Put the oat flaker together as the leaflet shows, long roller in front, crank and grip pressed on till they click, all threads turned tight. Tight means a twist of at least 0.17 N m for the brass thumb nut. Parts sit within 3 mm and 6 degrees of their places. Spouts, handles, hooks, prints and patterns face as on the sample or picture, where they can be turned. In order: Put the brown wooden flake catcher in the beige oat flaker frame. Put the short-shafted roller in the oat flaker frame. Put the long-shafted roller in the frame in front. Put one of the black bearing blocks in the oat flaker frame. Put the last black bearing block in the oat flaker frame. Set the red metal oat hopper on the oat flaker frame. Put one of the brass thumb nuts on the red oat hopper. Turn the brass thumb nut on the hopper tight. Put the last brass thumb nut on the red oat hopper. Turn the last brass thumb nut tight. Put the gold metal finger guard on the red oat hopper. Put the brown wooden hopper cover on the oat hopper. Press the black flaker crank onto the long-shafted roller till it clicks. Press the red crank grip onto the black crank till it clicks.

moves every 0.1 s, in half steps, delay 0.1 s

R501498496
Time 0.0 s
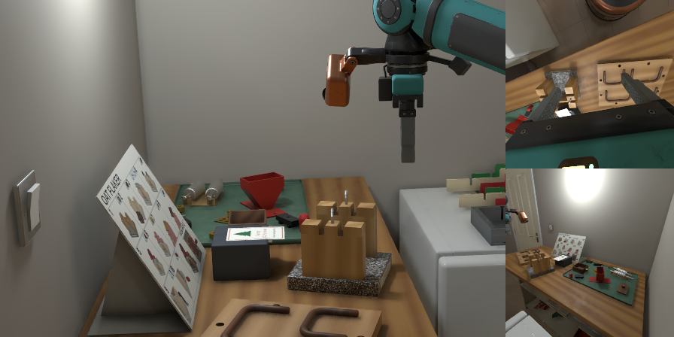C515 R556584579500600500483500402110

B500498500
B502491501
R503498499 B504482503
B506473504
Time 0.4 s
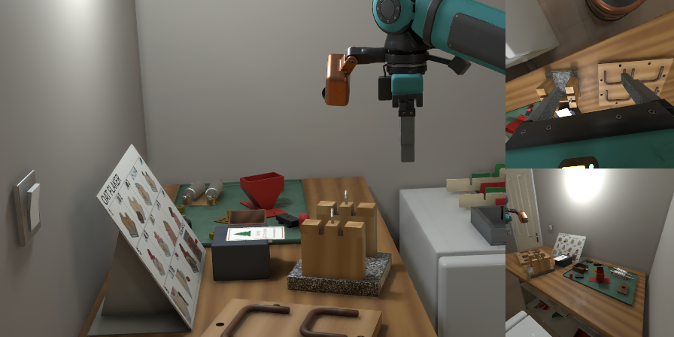C515 R556584581500600500483500401110

B507464505
B509456507
B510450508
B511444509
